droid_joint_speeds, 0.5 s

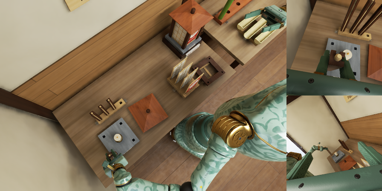R joints 46 52 -18 123 -75 61 -26, 393 -124 567, 15 99 -7, 92 -17 -35, 110. L joints -50 43 66 81 -102 65 -66, 185 742 226, 69 15 -70, 22 -98 0, 24. Torso joints 448. Base. Camera 132 575 1215, 26 -13 -96, -44 -90 1

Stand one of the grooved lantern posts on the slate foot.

[0.00, 0.00, 0.00, 0.00, 0.00, 0.00, 0.00, 0.00, 0.03, -0.01, -0.04, -0.02, 0.00, -0.02, -0.02, 1.00, 0.000, 0.000, 0.000, 0.000]
